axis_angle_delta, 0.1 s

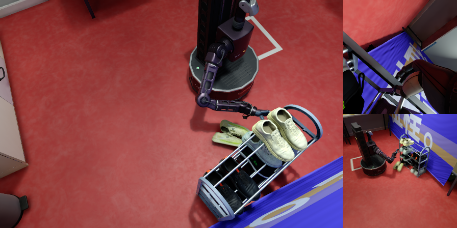R 576 -138 327, 98 -18 4, 18 98 0, 10, tips 14 27 105, 20 49 105, 4 50 104, -10 49 102, -23 47 92. Base. Camera 727 -904 1743, -38 20 -90, 60 80 -7

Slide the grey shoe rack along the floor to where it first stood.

position: 0.5 0.7 0.0; rotation: 0.30 0.20 -0.93 0.2; gripper: 0.0; thumb: 0.4 3.6 -2.0; index: -0.4 -1.8 -0.8; middle: 0.0 -0.8 -0.3; ring: 0.0 -0.4 -0.2; little: 0.0 0.0 0.0
base: 0.0 0.0 0.0
